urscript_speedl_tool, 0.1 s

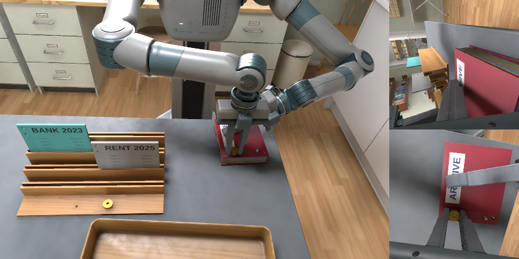R 144 623 549, 0 100 0, 100 0 5, 23. L 128 626 620, -88 37 -31, 34 93 13, 0. Base. Camera 1479, 3 71 71, 100 -5 0

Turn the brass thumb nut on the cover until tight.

speedl(in_tool([0.000, 0.000, 0.000, 0.00, 0.00, 0.11]), a=5) # right
rq_move(225) # right
speedl(in_tool([0.000, 0.000, 0.000, 0.00, 0.00, 0.00]), a=5) # left
rq_move(255) # left
set_base([0.000, 0.000, 0.00])
